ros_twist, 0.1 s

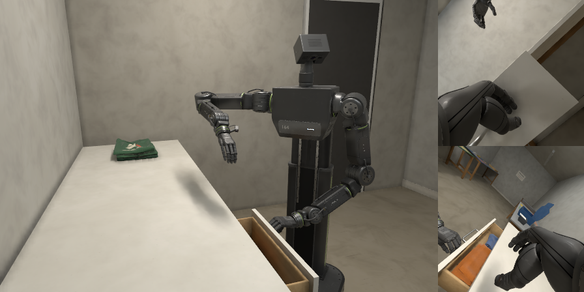R 405 -193 1008, 14 15 -98, 66 72 21, 53, tips 13 7 105, 18 72 105, 3 73 105, -10 73 102, -24 75 92. L 385 -22 703, 50 -44 -74, -56 49 -67, 13, tips 12 -26 104, 18 -52 105, 4 -52 105, -10 -53 102, -23 -55 92. Base. Camera 1463 415 1372, -82 -52 -24, -53 85 -2

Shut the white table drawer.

right_twist: {linear: {x: 0.000, y: 0.000, z: 0.000}, angular: {x: 0.00, y: 0.00, z: 0.00}}
right_gripper: {position: 0.054}
right_thumb: {thumb_x: 0.000, thumb_y: 0.000, thumb_z: 0.000}
right_index: {index_x: 0.000, index_y: 0.000, index_z: 0.000}
right_middle: {middle_x: 0.000, middle_y: 0.000, middle_z: 0.000}
right_ring: {ring_x: 0.000, ring_y: 0.000, ring_z: 0.000}
right_little: {little_x: 0.000, little_y: 0.000, little_z: 0.000}
left_twist: {linear: {x: 0.060, y: -0.053, z: -0.010}, angular: {x: 0.00, y: 0.00, z: 0.00}}
left_gripper: {position: 0.020}
left_thumb: {thumb_x: 0.000, thumb_y: 0.000, thumb_z: 0.000}
left_index: {index_x: 0.000, index_y: 0.000, index_z: 0.000}
left_middle: {middle_x: -0.010, middle_y: 0.007, middle_z: 0.003}
left_ring: {ring_x: 0.000, ring_y: 0.000, ring_z: 0.000}
left_little: {little_x: 0.000, little_y: 0.000, little_z: 0.000}
cmd_vel: {linear: {x: 0.000, y: 0.000}, angular: {z: 0.00}}
